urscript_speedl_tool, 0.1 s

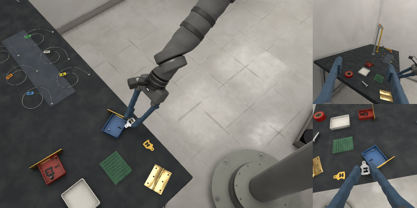R -78 746 357, -49 78 -39, -63 -1 77, 25. L 70 525 -46, -93 7 36, 36 1 93, 124. Camera 799, 0 87 49, 100 0 0

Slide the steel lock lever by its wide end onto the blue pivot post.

speedl(in_tool([0.064, 0.100, 0.068, -0.01, -0.29, 0.00]), a=5) # right
rq_move(215) # right
speedl(in_tool([0.000, 0.000, 0.000, 0.00, 0.00, 0.00]), a=5) # left
rq_move(0) # left
